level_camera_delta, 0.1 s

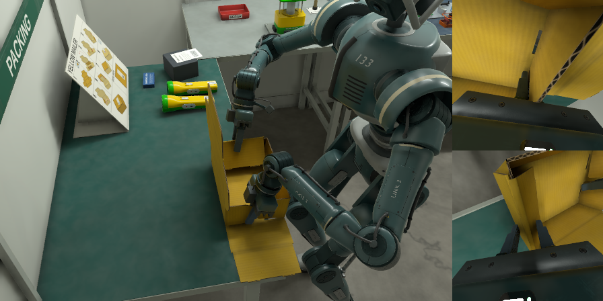R 26 867 970, -17 87 -46, 17 -43 -88, 35. L 59 917 722, -32 95 -6, 18 0 -98, 2. Base. Camera 1737, 0 67 74, 100 1 0

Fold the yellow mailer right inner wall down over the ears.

R497510502520499500496 L499514498499500502498
